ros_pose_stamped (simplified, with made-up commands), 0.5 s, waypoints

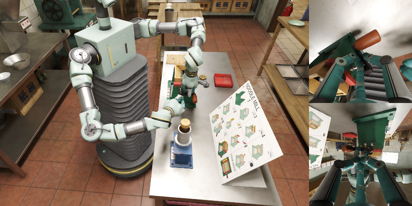R 503 -5 172, -8 95 -31, -88 9 47, 0, tips 0 -8 147, 6 3 147, -7 3 147. L 498 92 150, -7 12 -99, 49 -86 -14, 1, tips 0 14 145, 5 -3 145, -5 -3 146. Base. Camera 819 -670 853, -43 58 -69, 82 57 -3
right_pose: {position: {x: 0.5029, y: -0.0053, z: 0.1724}, orientation: {x: -0.433, y: 0.684, z: 0.520, w: 0.273}}
right_gripper: {position: 0.0000}
right_thumb: {thumb_x: 0.0000, thumb_y: -0.0078, thumb_z: 0.1466}
right_index: {index_x: 0.0059, index_y: 0.0034, index_z: 0.1474}
right_middle: {middle_x: -0.0068, middle_y: 0.0034, middle_z: 0.1475}
left_pose: {position: {x: 0.4977, y: 0.0922, z: 0.1498}, orientation: {x: -0.964, y: -0.255, z: 0.018, w: 0.069}}
left_gripper: {position: 0.0007}
left_thumb: {thumb_x: 0.0000, thumb_y: 0.0139, thumb_z: 0.1453}
left_index: {index_x: 0.0045, index_y: -0.0032, index_z: 0.1450}
left_middle: {middle_x: -0.0046, middle_y: -0.0030, middle_z: 0.1458}
base: {forward: 0.0000, left: 0.0000, turn_left: 0.000}

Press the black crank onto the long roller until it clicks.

right_pose: {position: {x: 0.4885, y: 0.0148, z: 0.1433}, orientation: {x: -0.432, y: 0.685, z: 0.519, w: 0.273}}
right_thumb: {thumb_x: 0.0000, thumb_y: -0.0034, thumb_z: 0.1444}
right_index: {index_x: -0.0010, index_y: -0.0004, index_z: 0.1439}
right_middle: {middle_x: -0.0018, middle_y: 0.0010, middle_z: 0.1446}
left_pose: {position: {x: 0.4940, y: 0.0964, z: 0.1369}, orientation: {x: -0.966, y: -0.255, z: 0.016, w: 0.037}}
left_gripper: {position: 0.0508}
left_thumb: {thumb_x: 0.0000, thumb_y: -0.0210, thumb_z: 0.1179}
left_index: {index_x: -0.0333, index_y: 0.0190, index_z: 0.0992}
left_middle: {middle_x: 0.0353, middle_y: 0.0202, middle_z: 0.0980}
